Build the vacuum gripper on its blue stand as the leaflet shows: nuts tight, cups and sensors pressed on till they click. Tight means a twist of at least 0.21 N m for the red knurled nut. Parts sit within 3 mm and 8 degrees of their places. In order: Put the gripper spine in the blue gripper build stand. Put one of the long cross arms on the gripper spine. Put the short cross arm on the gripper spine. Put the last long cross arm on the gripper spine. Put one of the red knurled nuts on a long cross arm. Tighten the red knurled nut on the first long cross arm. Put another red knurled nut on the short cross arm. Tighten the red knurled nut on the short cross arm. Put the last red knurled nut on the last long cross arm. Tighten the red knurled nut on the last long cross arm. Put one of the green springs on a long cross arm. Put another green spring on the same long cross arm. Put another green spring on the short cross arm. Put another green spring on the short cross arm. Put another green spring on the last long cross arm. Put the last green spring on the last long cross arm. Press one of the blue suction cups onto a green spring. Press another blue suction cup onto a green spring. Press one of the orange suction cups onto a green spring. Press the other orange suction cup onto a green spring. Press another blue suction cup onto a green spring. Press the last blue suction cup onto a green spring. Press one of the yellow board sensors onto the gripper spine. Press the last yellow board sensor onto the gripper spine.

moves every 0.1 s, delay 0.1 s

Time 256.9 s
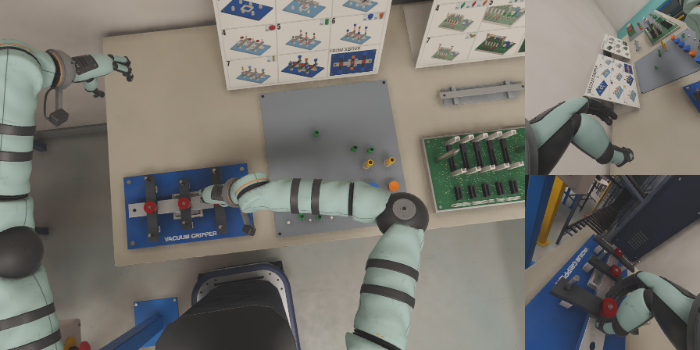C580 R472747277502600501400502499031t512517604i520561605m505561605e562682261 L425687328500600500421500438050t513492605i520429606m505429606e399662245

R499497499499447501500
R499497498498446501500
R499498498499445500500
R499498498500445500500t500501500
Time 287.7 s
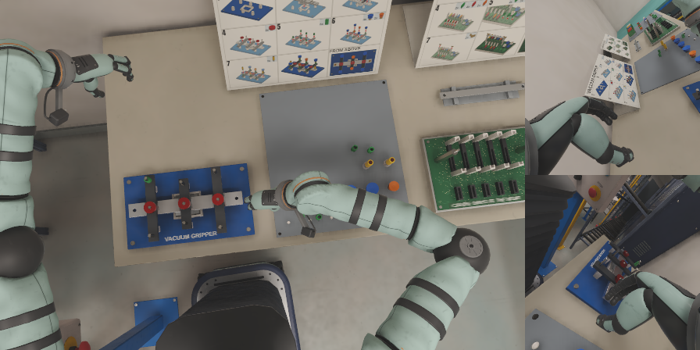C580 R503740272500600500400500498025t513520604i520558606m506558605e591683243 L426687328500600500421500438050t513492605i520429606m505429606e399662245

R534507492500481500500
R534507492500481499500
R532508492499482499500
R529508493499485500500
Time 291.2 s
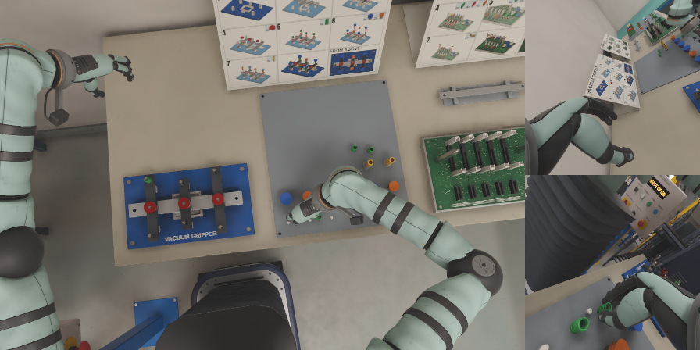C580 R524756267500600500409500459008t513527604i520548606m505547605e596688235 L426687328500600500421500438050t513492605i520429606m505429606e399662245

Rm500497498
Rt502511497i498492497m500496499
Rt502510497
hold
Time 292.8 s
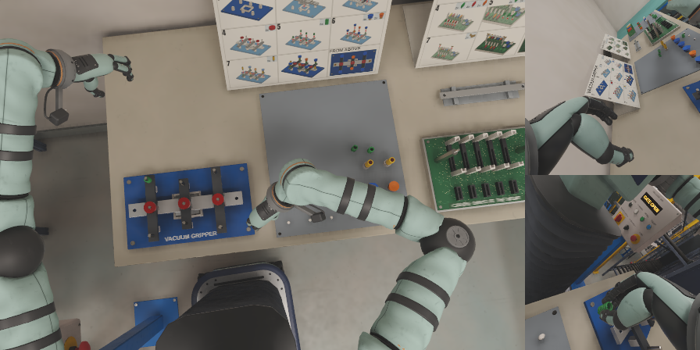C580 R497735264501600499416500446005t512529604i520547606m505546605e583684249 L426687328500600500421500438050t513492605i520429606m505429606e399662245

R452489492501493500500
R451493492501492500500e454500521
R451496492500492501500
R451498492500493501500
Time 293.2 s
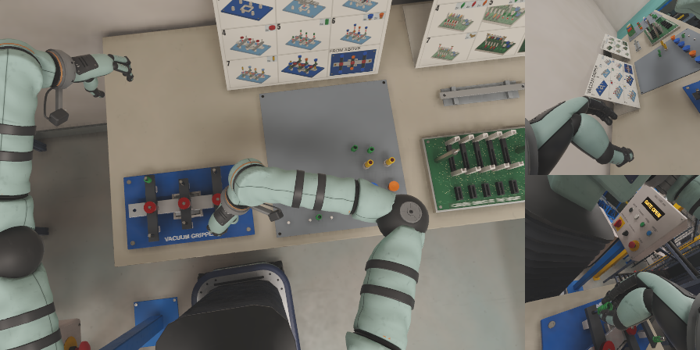C580 R475731261501600500423501436005t513529604i521547606m505546605e564684260 L426687328500600500421500438050t513492605i520429606m505429606e399662245

R451499492501492501500
R452498492501492501500
R452498492500493501500
R452499492500493501500
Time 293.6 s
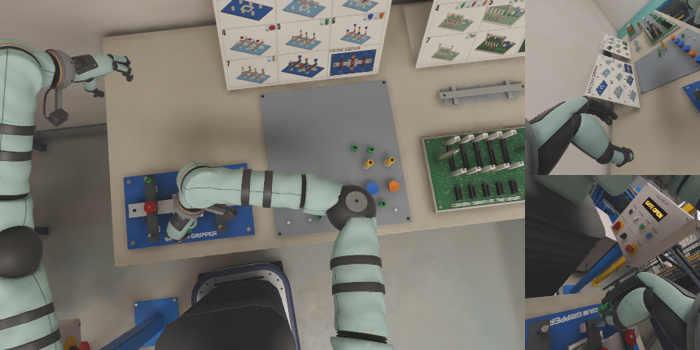C580 R450731257501600499433500426005t513529604i521547606m505546605e535686265 L425687328500600500421500438050t513492605i520429606m505429606e399662245

R454499492501493501500
R458500493501493501500
R471505495501495501500
R485508497
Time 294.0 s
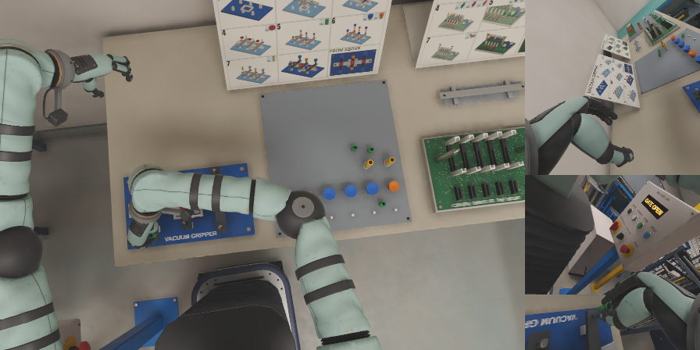C580 R433732254501600499440500420005t513529604i521547606m505546605e517685262 L425687328500600500421500438050t513492605i520429606m505429606e399662245

R495506499
R501501500500500501500t503509497m500498499
Rt503507498i498493498m500499500
R501498500501500501500
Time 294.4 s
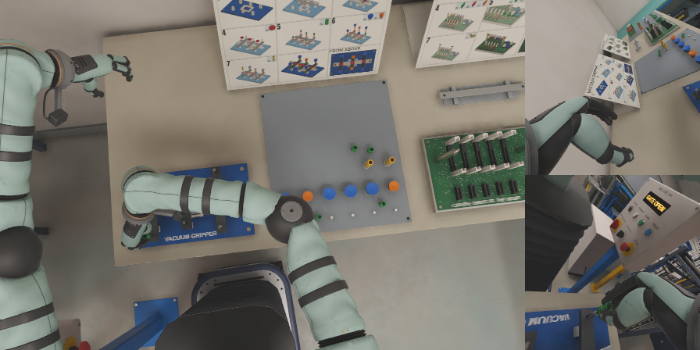C580 R430734254501600499441500419005t513528604i521547606m505546605e512687260 L425687328500600500421500438050t513492605i520429606m505429606e399662245

R501499499
Ri498493497
hold
R501500500
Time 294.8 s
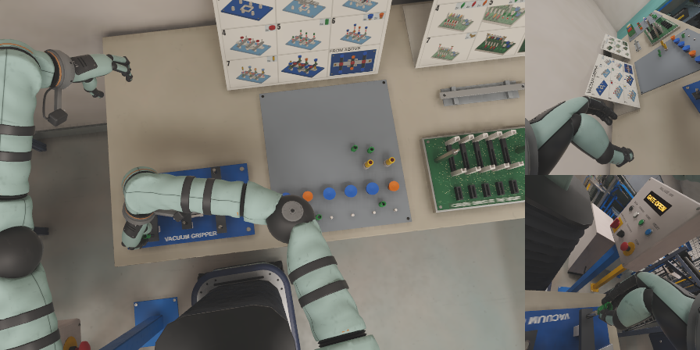C580 R430735254500600500441500419006t513528604i520547606m505546605e513687260 L425687328500600500421500438050t513492605i520429606m505429606e399662245

R501502500
R502504500
R502505499
R501508499
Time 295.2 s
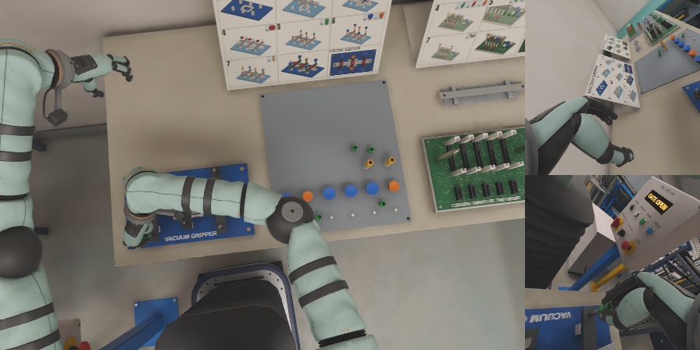C580 R431737255500600500441500419006t513528604i520547606m505546605e513688260 L425687328500600500421500438050t513492605i520429606m505429606e399662245

R501511499
R501511499500500500500
R501511499
R501509499
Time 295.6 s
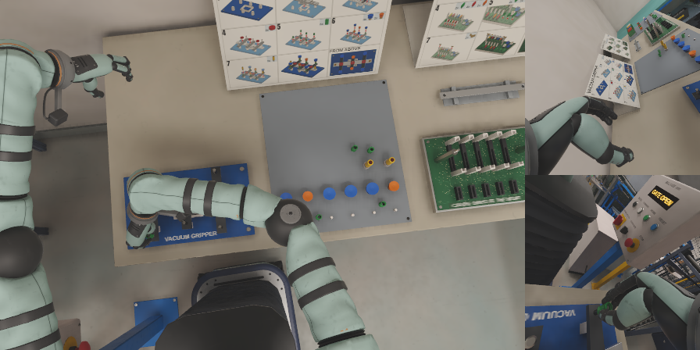C580 R430742255500600500441500419006t514528604i520547606m505546605e512691259 L425687328500600500421500438050t513492605i520429606m505429606e399662245

R501507499
hold
hold
R501499499
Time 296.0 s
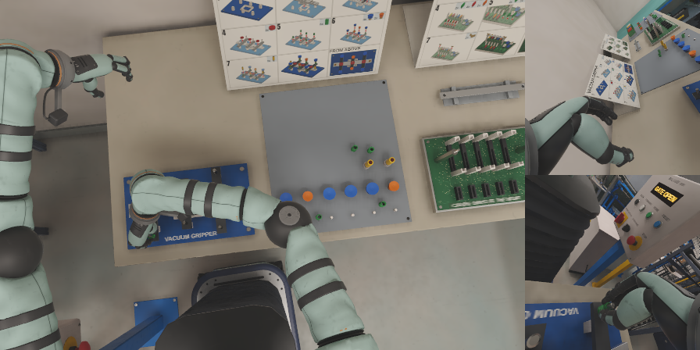C580 R431744255500600500441500419006t514528604i520547606m505546605e512693258 L425687328500600500421500438050t513492605i520429606m505429606e399662245

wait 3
Rt500504499i499497499
R501498499t500501500i500499500m500499500
R501497499t500499500i500501500m500501500
R501496499t500499500i500502500m500502500
R501488499t501498500i500502500m500503500
R503480500t501497500i500503500m500504500
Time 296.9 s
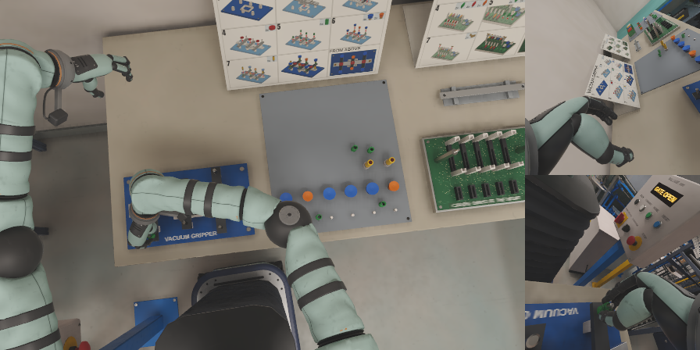C580 R430744255500600500441500419009t513526604i521549606m505547605e512693258 L425687328500600500421500438050t513492605i520429606m505429606e399662245

R514475505500502500500t500492500i499510499m500510500e515485510
R527475511500505500500t499494500i499509499m500509500e530485514
R539484516499507500500t499498500e540493512
R546494519499507500500i500502500e546499508
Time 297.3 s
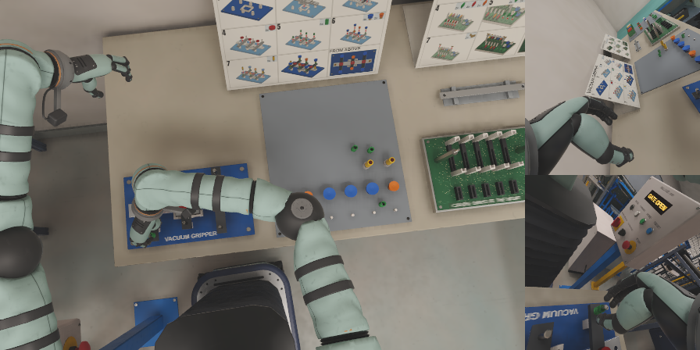C580 R436734257500600501438501422023t513520605i520556605m505556605e519687262 L425687328500600500421500438050t513492605i520429606m505429606e399662245

R548499520499508500500
R547499520499508499500
R547499519500508499500
R547500519500508500500
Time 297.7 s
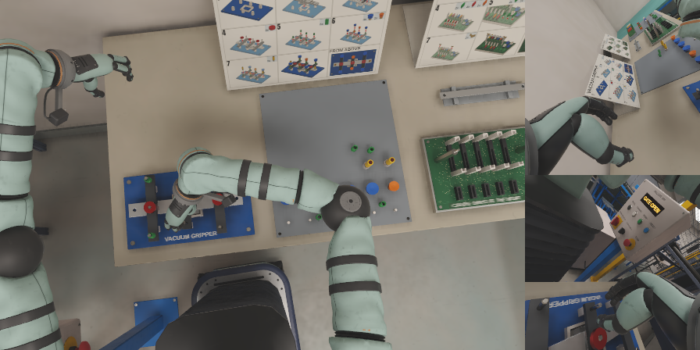C580 R459733267500600500428500431025t513521605i520559605m505558605e546686264 L425687328500600500421500438050t513492605i520429606m505429606e399662245

R547500520499508500500
R548500520499508499500
R547501520500508499500
R546503520500508499500
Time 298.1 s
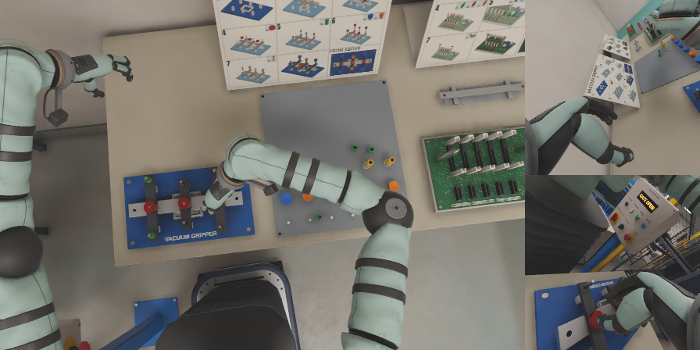C580 R480734277500600500420500440025t513521605i520559605m505558605e564686260 L425687328500600500421500438050t513492605i520429606m505429606e399662245

R546503520500508499500
R546503519500508500500
R545503519500508500500
R545503519500508499500e520494489
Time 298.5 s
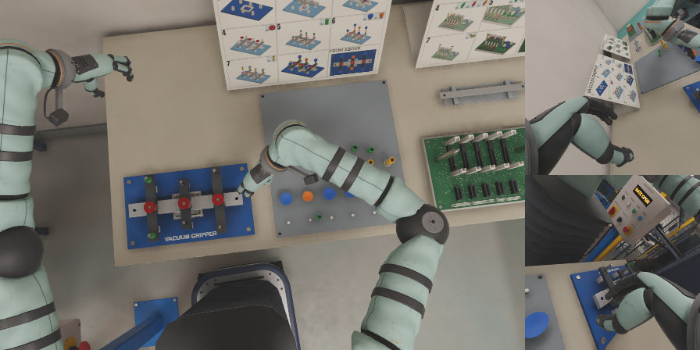C580 R501736286499600500413499451025t513521605i520559605m505558605e577685253 L426687328500600500421500438050t513492605i520429606m505429606e399662245

R545503519500508499500e517494490
R545503520500508499500e515498489
R545503519500508499500e512498491
R545503519500507500500e509498493
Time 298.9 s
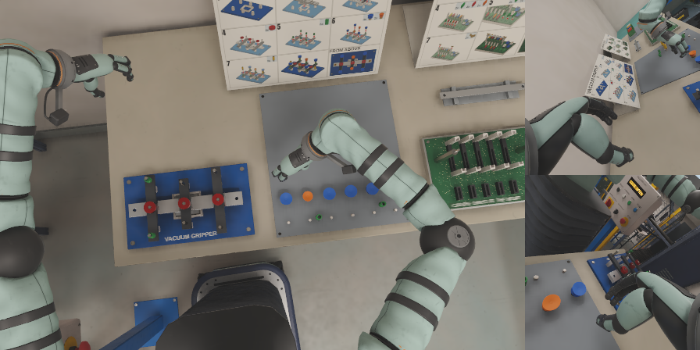C580 R519737294500600499408500461025t513521605i520559605m505558605e583683249 L426687328500600500421500438050t513492605i520429606m505429606e399662245

R545503520501507500500
R545503520501508499500
R545503519500508499500
R544503518500508499500
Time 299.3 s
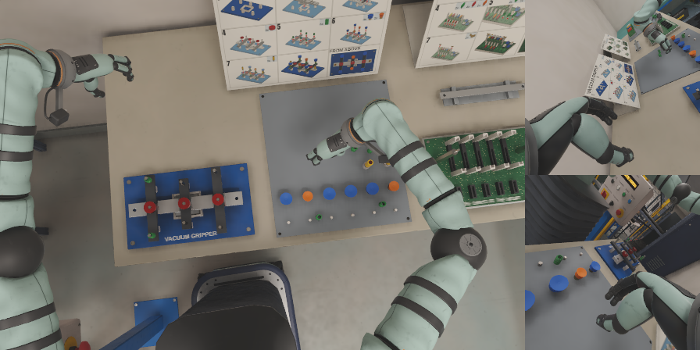C580 R539739303500600499404499472025t513521605i520558605m505558605e587683246 L426687328500600500421500438050t513492605i520429606m505429606e399662245

R540508517501508499500
R534513515501506499500e487515507
R521516509501504499500e486519507
R507517502e489515505
